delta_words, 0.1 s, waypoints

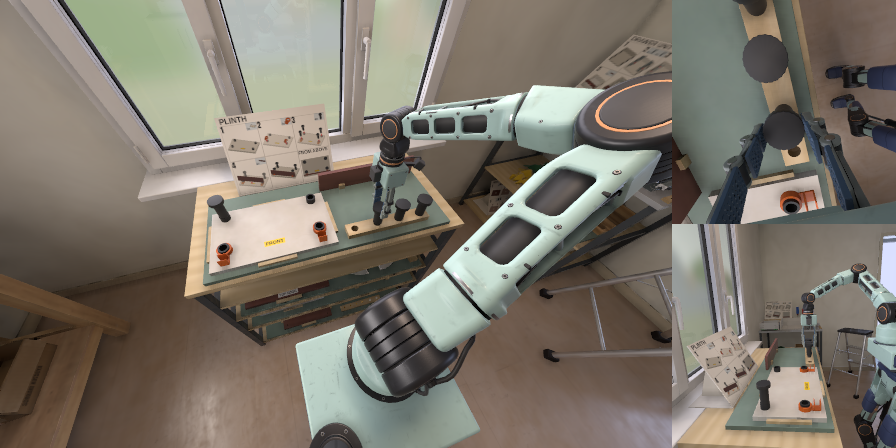R 148 547 502, 0 100 0, 30 0 -95, 50. Base. Head -17 52. Camera 675, 0 79 62, 100 0 0

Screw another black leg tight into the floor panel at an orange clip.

R left 40 up 54 near 8 ccw 15 close 11 B500500500 E501499
